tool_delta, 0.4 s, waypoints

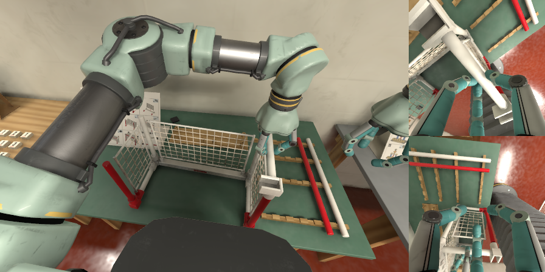R 377 316 250, -1 100 -1, -55 -1 -84, 44, tips 0 -30 146, 26 15 146, -26 15 147. L 173 365 302, 3 100 -1, 96 -3 -29, 13, tips 0 25 147, 3 -6 146, -11 -5 143. Base. Head 8 46. Camera 715, 0 72 69, 100 0 0

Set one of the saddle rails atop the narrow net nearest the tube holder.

R500500500500500500499i500500500m500500500 L500500508499500500487t500482492i494516493m502505498 B500500500
